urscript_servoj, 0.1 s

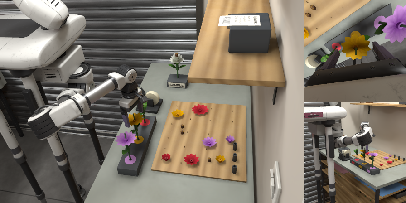R joints 87 103 -67 143 -64 93 -106, 502 -56 181, 0 0 -100, -26 -96 0, 101. Torso joints 635. Base. Camera 910 -976 997, -26 76 -60, 96 25 -10
servoj([1.5224, 1.7963, -1.1671, 2.4872, -1.1112, 1.6276, -1.8499])
rq_move(20)
set_torso([0.635])
set_base([0.000, 0.000, 0.0000])

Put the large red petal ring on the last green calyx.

servoj([1.5271, 1.8315, -1.0992, 2.4509, -1.0394, 1.6534, -1.8652])
set_torso([0.636])
